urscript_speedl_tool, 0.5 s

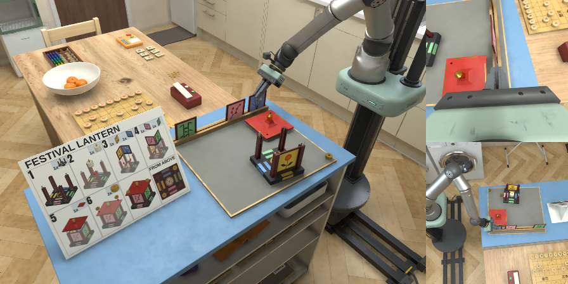R 188 757 1200, -58 73 -37, -53 0 85, 5. Base. Camera 858, 0 65 76, 100 -1 0

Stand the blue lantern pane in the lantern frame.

speedl(in_tool([0.034, 0.000, -0.035, 0.02, -0.01, -0.03]), a=5)
rq_move(254)
set_base([0.000, 0.000, 0.000])
